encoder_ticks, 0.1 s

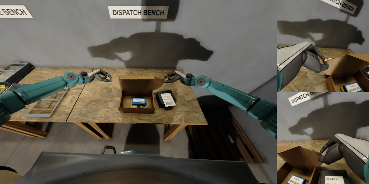R joints 55 49 -71 84 99 -18 32, 563 -158 203, 5 82 -57, 100 -5 1, 5, tips 15 33 124, 15 62 125, 6 43 74. L joints 57 56 -76 83 125 -17 9, 558 220 203, 7 -82 -57, -100 -8 -1, 6, tips 15 -32 124, 15 -64 125, 6 -43 74. Torso joints 492. Base. Head 2 51. Camera 98 3 643, 63 3 -78, 4 -100 0
2672,2603,1238,3008,3172,1845,2412,5,15,33,124,15,62,125,6,43,74,2698,2685,1184,2991,3474,1850,2147,6,15,-32,124,15,-64,125,6,-43,74,492,0,0,2048,2075,2631

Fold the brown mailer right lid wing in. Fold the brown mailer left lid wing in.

2675,2589,1221,3004,3142,1861,2443,0,15,35,123,15,59,124,6,44,74,2698,2673,1172,2992,3460,1867,2160,5,15,-33,124,15,-61,125,6,-43,75,492,0,0,2048,2075,2631
